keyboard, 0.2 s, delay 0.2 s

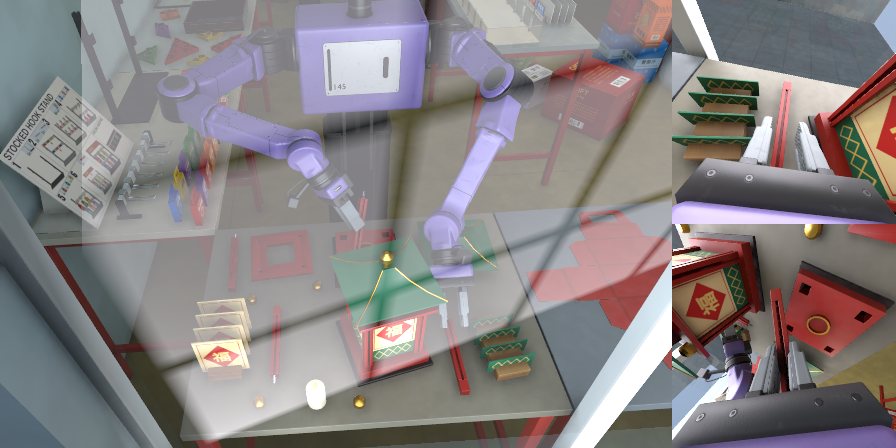R 14 809 842, 52 81 -27, -40 51 76, 17. L 220 909 631, 4 60 -80, -100 0 -5, 34. Base. Camera 971, -3 69 72, 100 4 0

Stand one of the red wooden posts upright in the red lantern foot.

R> d19 r2 w25 i11 e5 l4 x17
